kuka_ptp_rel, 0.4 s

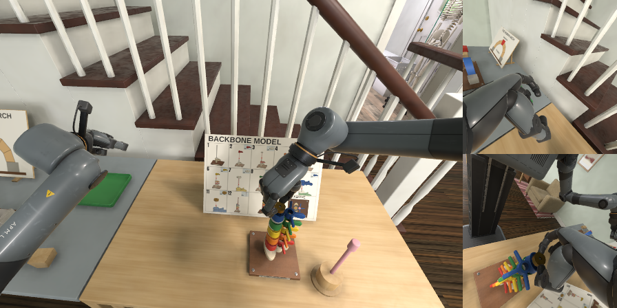R joints 99 70 -110 102 -33 62 82, 445 -93 1002, 0 0 -100, -53 85 0, 8, tips 13 30 107, 26 64 108, 6 45 64, -13 42 57. L joints 5 53 1 130 22 -79 115, 584 355 1083, 66 -39 -64, -42 -90 12, 26, tips 17 -17 108, 27 -76 110, 6 -44 75, -13 -41 66. Torso joints 657. Base. Head 3 39. Camera 138 6 1423, 77 4 -63, 5 -100 0

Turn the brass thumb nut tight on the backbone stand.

R: PTP_REL {A1 6.75, A2 11.77, A3 -8.23, A4 14.22, A5 -10.48, A6 -26.06, A7 38.70}
R: GRIP(0.0)
R: SET_thumb({thumb_x 1.9, thumb_y -0.2, thumb_z -1.1})
R: SET_ring({ring_x -0.2, ring_y 1.7, ring_z -1.4})
L: PTP_REL {A1 -0.03, A2 -0.01, A3 0.03, A4 -0.04, A5 0.03, A6 0.06, A7 -0.03}
L: GRIP(26.5)
